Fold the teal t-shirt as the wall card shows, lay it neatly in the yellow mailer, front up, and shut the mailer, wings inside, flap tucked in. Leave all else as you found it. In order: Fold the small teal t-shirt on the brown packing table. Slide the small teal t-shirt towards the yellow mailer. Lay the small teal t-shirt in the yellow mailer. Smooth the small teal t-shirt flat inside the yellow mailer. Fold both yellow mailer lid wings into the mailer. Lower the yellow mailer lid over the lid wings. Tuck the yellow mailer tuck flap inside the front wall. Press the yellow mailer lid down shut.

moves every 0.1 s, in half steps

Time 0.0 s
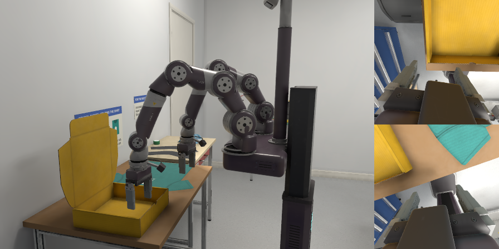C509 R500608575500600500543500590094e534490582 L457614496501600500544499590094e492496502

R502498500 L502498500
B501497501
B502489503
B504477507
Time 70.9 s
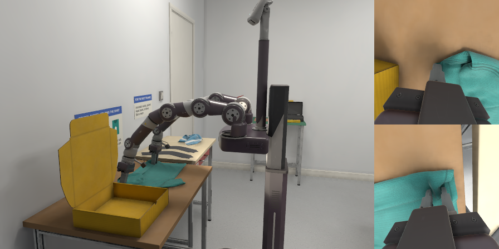C509 R444643711487599504529500596025e507545695 L414643607477596485528521594000e478541604

R504500508
R504500508500500500507
R504500508
R506498508500500500507
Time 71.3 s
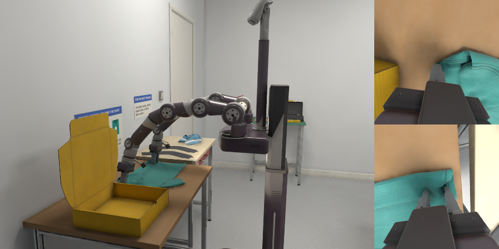C509 R445643712487599504529500596039e507545696 L414643607477596485528521594000e478541604

R506500508
R504500508
hold
hold
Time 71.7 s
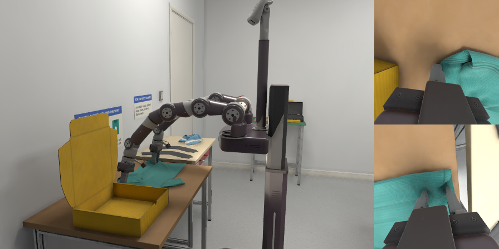C509 R445643714487599503529501596046e507545696 L414643607477596485528521594000e478541604

hold
hold
R502492500 L502492500
R502484500 L502482502
R502474500 L502470502500498500500
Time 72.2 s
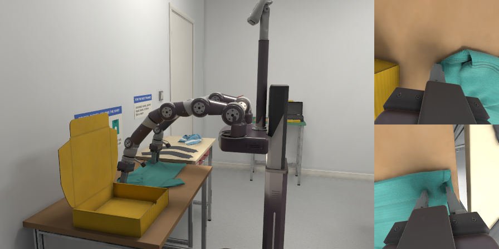C509 R445642714487599504529500596046e507543696 L414642607477596485528521594000e478540604

R504466500 L504460504500498500510
R504460498502500500500 L504454506502500498506
R504454498 L506452508
R504454498 L510454508504500500507
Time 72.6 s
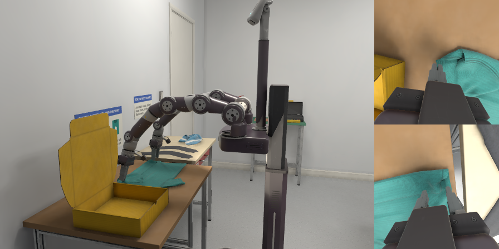C509 R445633713486599505529500596046e508535696 L414633608478597486528520594002e479532604

R508458498500500502500 L514456508506500500512
R512460496 L520458508508500498500
R516460494500500502503 L526458508508500498506
R522462492502500502500 L532458508506500498500
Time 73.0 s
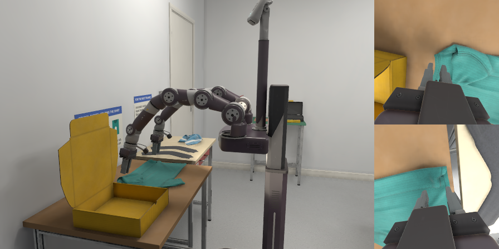C509 R447625713485599505529500596049e510526695 L418624610478597491528515595020e482521604

R528462490 L538460508506500498506
R530464488500500502500 L542462506506500498500
R534466486 L548464506508500498506
R538466484500500502500 L554466508508500498500
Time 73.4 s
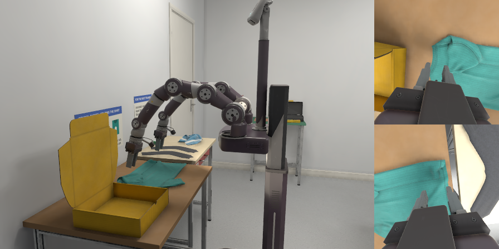C509 R453617710483598505529500596049e514514694 L426616612479598496528510595032e486509603

R542468482 L558470509506500498506
R546470482 L562472507506500498500
R550472480500500500500 L568474507506500498506
R552474478502500502500 L572478509506500498500
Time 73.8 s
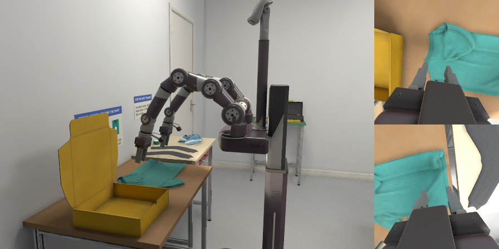C509 R463611706482598506529500596049e520504691 L440610613479598500528506596044e494498602

R554476479 L572480509508500498504
R550480480500500500500 L566484507
R542486484 L558490505504500498500
R532492488500500500500 L546494504504500498500
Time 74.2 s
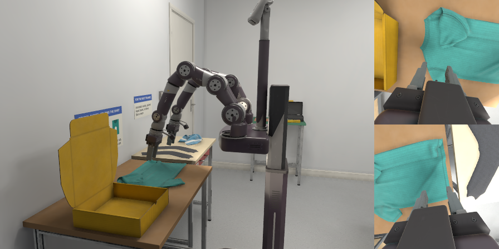C509 R473607702480598507529499596049e527496689 L453606615479598504528502596048e501490602

R522494492 L532496504
R514496494 L518498502502502498500
L506498500502502498503
hold
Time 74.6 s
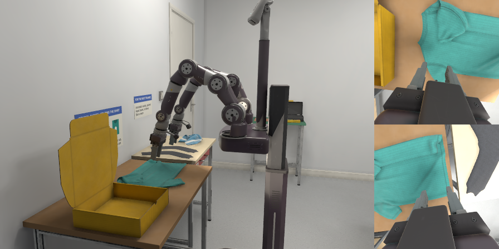C509 R476606701480598507529499596049e529494688 L458606615480598506529500596051e503489602

hold
hold
hold
R504498500500496500500 L506500500498502500500
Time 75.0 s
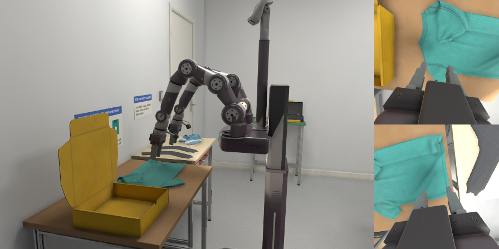C509 R476606701480598507529499596049e529494688 L457606615480598506529500596051e503489602

R506498500500492500500 L510500502498504500500
R508500500500488500500 L514498504500506498500
R512500500500482498500 L518498504500510498497
R514500500502478496500 L520500504498514498500
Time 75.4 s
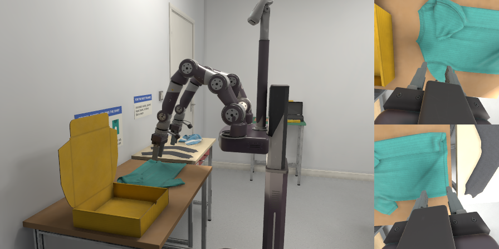C509 R478606701481598504518499598049e529494688 L460606616482598507535500594048e503488602

R514500502502476496500 L524502504498514498500
R516504502500472498500 L528504504498516498500
R518506500500468498497 L530504506498520498500
R518506500502466496500 L530506506496520496500
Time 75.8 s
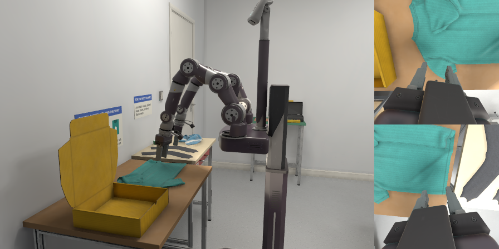C509 R481608701482598501496498600046e530494690 L466607617485599507547501588048e505488603

R520508500502466494500 L528508506496520496497
R518512502502468496500 L528508506498520496500
R518512502502468496500 L528510506498520498500
R516512500502466496500 L528512504498520498500
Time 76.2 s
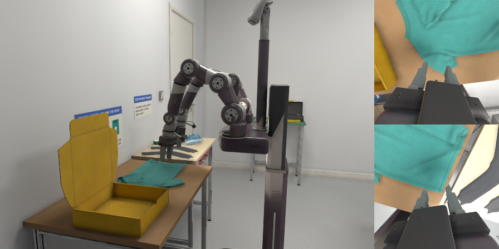C509 R485610702486599498470497595046e530495691 L472610619488599507560502580045e506488604

R516514500502466496497 L530512504498520496500
R516516500502468496500 L528512504498518496500
R516516500502468496500 L526514504496520496497
R516516502502468496500 L526516504496520496500
